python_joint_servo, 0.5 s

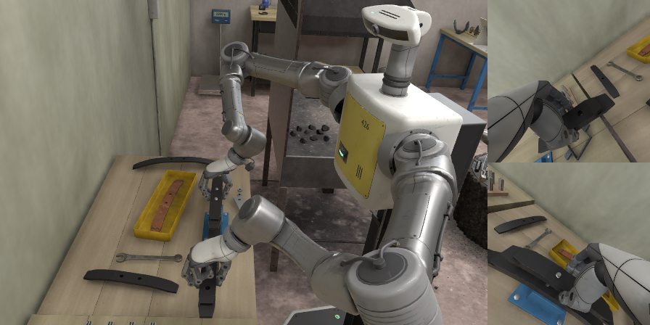R joints 73 67 -93 134 -147 77 -72, 466 -229 146, 0 0 -100, 98 -17 0, 31, tips 15 26 134, 25 73 135, 7 73 135, -11 73 131. L joints 71 71 -96 137 27 -63 93, 545 193 213, 0 0 -100, -98 18 0, 31, tips 14 -25 134, 26 -72 135, 6 -72 135, -11 -46 60. Torso joints 814. Base. Camera 624 850 939, -19 -83 -52, -98 19 5
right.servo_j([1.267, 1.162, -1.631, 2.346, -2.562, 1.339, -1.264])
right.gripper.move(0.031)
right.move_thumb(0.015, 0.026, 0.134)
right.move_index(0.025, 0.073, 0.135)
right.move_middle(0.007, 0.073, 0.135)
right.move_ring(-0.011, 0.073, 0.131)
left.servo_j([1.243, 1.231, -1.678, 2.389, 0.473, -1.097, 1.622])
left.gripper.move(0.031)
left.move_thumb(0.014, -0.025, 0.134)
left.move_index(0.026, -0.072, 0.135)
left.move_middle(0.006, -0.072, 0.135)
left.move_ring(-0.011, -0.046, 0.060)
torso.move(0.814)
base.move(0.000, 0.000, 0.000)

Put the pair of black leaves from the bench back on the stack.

right.servo_j([1.236, 1.142, -1.640, 2.328, -2.602, 1.337, -1.253])
right.gripper.move(0.016)
right.move_thumb(0.019, 0.069, 0.116)
right.move_index(0.023, 0.049, 0.126)
right.move_middle(0.006, 0.061, 0.130)
right.move_ring(-0.011, 0.066, 0.129)
left.servo_j([1.245, 1.234, -1.677, 2.394, 0.476, -1.099, 1.622])
left.gripper.move(0.016)
left.move_thumb(0.007, -0.068, 0.116)
left.move_index(0.023, -0.051, 0.128)
left.move_middle(0.006, -0.052, 0.126)
left.move_ring(-0.011, -0.047, 0.061)
